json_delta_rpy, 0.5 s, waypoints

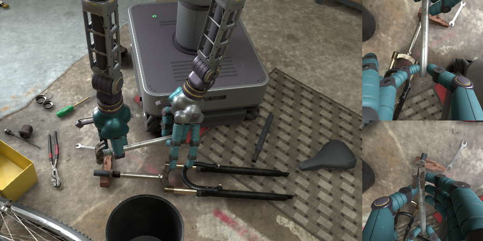R 489 -403 202, 0 1 -100, -99 -11 0, 17, tips 0 -28 232, 37 16 234, 0 17 235, -37 19 233. L 465 -199 197, 6 -33 -94, -98 -18 0, 16, tips 0 25 231, 37 -138 227, 0 -19 234, -37 -135 226. Camera 1372 -420 1402, -62 18 -76, 20 98 7

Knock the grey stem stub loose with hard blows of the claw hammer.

{"right": {"position": {"x": -0.3, "y": -0.9, "z": 2.1}, "rotation": {"roll": -0.2, "pitch": 0.0, "yaw": 0.0}, "grip": 0.13, "thumb": {"thumb_x": 0.0, "thumb_y": -5.2, "thumb_z": 0.2}, "index": {"index_x": 0.0, "index_y": 7.0, "index_z": 0.1}, "middle": {"middle_x": 0.0, "middle_y": 7.4, "middle_z": 0.6}, "ring": {"ring_x": 0.0, "ring_y": 5.5, "ring_z": 0.7}}, "left": {"position": {"x": 0.1, "y": 0.1, "z": 0.1}, "grip": 0.00, "thumb": {"thumb_x": 0.0, "thumb_y": -18.2, "thumb_z": -6.8}, "index": {"index_x": 0.0, "index_y": -4.7, "index_z": -3.3}, "middle": {"middle_x": 0.0, "middle_y": 25.4, "middle_z": -11.4}, "ring": {"ring_x": 0.0, "ring_y": 10.0, "ring_z": 5.0}}}
